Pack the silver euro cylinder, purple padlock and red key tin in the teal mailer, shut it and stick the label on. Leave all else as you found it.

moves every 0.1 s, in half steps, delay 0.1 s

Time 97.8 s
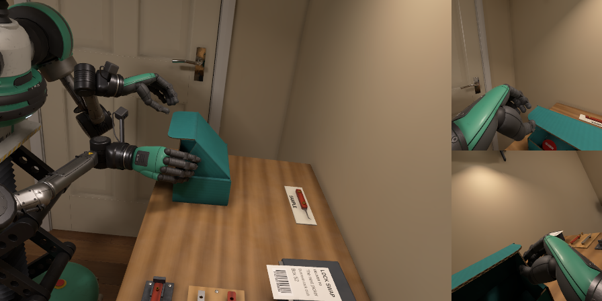C525 R493604447591525534542458419000t517538625i521557627m504550625r487547621l472549610e411600372 L476582488571571499452547426024t515472624i521433625m504433626r487433622l472431609e412620525

L573480489501540531500e534472475
R501504502 L565492489498544528500e533474501
L557504490497548524500e535474531
L552512489497548521500e533474550
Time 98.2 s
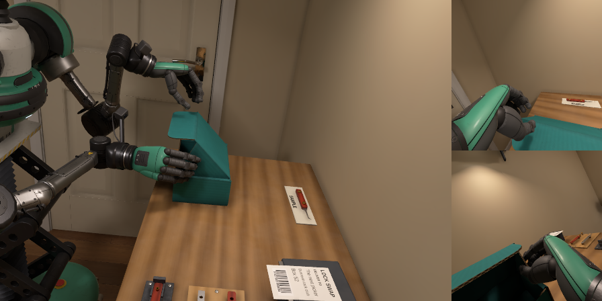C525 R492604447591526534542458419000t517538625i521558627m504550625r487547621l472549610e411600372 L490580485549585482423532445024t515472624i521433625m504433626r487433622l472431609e420614524

L547516490497548518500e530472559
L543518489499550517500e527470561
L540522489499552517500e526466563
L540522489498552515500e523464560
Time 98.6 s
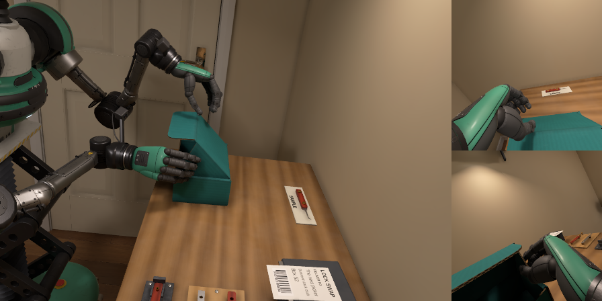C525 R492604447591526534542458419000t517538625i521558627m504550625r487547621l472549610e411600372 L499584482527591468405520477024t515472624i521433625m504433626r487433622l472431609e426608536

L540522491499550514500e520468541
L537522491501550513500
L535522488499552511500
L534522487501552510500
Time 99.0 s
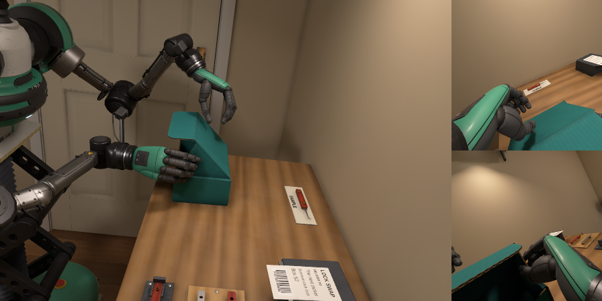C525 R492604447591526534542458419000t517538625i521558627m504550625r487547621l472549610e411600372 L506589479504593463401510514024t515472624i521433625m504433626r487433622l472431609e430601541

L532524488502552509500e527458503
L528524489501552507500e530450503
L522522492501550507500e527450495
Rt495505498m500500501 L513522491502546506500e524456487
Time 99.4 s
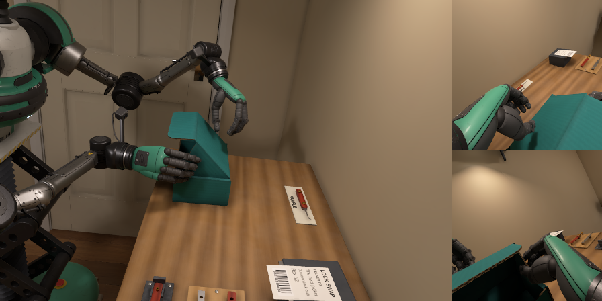C525 R493604447591526534542458419000t517538625i521558627m504550625r487547621l472549610e411600372 L511594477484593467414503550024t515472624i521433625m504433626r487433622l472431609e436592540

L499524496503530503500
L485526498
L484518500
hold
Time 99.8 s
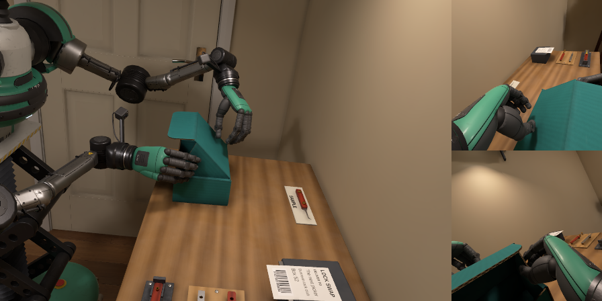C525 R493604447591526534542458419001t517538625i521558627m504550626r487547621l472549610e411600372 L510599475476593472424500565024t515472624i521433625m504433626r487433622l472431609e436591539

L500500503500500500500
L500500500t500501501
Rt496504498i500493497m500500499 Lt500500501i500503500m500503500r500502500l500503500
R500500500t499502499i500497499m500500499 L498502501t500497501i500505500m500506500r500505500l500506500
R498498501500500500500t500499500i500501500m500501500 L497504503500498500500t500495500i500506500r500505500
